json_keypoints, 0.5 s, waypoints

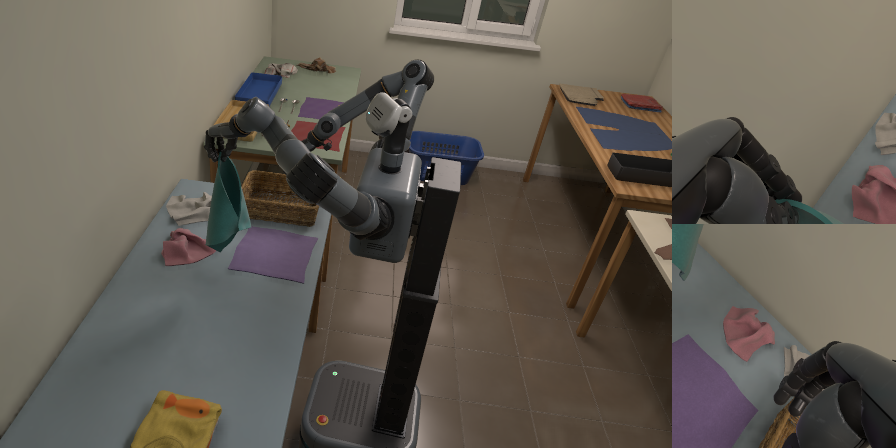R 399 -284 1094, 0 -1 -100, 97 25 0, 42, tips 17 17 124, 26 76 125, 6 76 125, -15 76 121. L 547 66 1314, 16 -4 -99, -95 26 -16, 0, tips 13 -37 123, 24 -49 124, 6 -52 126, -13 -48 121. Base. Camera -16 1424 2098, 12 -81 -57, -98 -20 9
{"right": {"points": [399.0, -282.5, 1213.9, 369.3, -291.4, 1093.9, 429.4, -275.7, 1093.9], "thumb": [17.1, 17.4, 124.0], "index": [26.2, 75.9, 124.8], "middle": [5.6, 76.2, 125.1], "ring": [-15.2, 76.0, 121.2]}, "left": {"points": [527.9, 71.2, 1432.5, 537.5, 68.9, 1312.5, 556.5, 63.6, 1315.8], "thumb": [13.4, -36.7, 123.5], "index": [23.6, -48.7, 124.4], "middle": [5.6, -52.0, 126.0], "ring": [-12.6, -47.9, 121.0]}, "base": [0.0, 0.0, 0.000]}

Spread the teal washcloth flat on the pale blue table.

{"right": {"points": [399.4, -283.3, 1213.9, 369.7, -292.1, 1093.9, 429.7, -276.5, 1094.0], "thumb": [16.8, 17.0, 123.9], "index": [26.3, 75.8, 124.8], "ring": [-14.8, 76.1, 121.2]}, "left": {"points": [528.2, 69.3, 1432.5, 537.9, 67.0, 1312.5, 556.9, 61.6, 1315.8], "thumb": [20.8, -67.5, 109.4], "index": [21.8, -30.4, 115.4], "middle": [5.6, -39.7, 120.0], "ring": [-13.2, -48.6, 121.0]}, "base": [0.0, 0.0, 0.056]}
